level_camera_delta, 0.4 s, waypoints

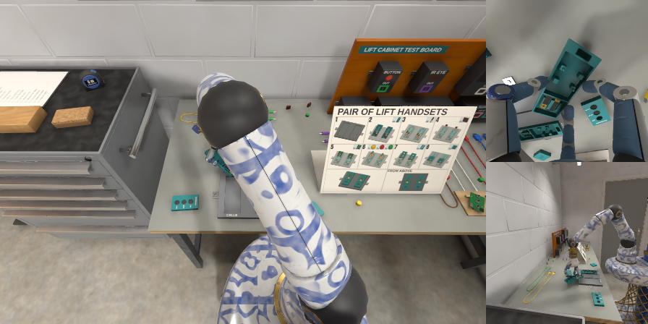R -66 667 495, -1 100 1, 71 0 70, 57, tips 0 -41 144, 27 20 142, -28 20 143. Base. Camera 727, 0 82 58, 100 0 0

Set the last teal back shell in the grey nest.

R530501413499569501485t500508498i497494498m503494498 B500500500
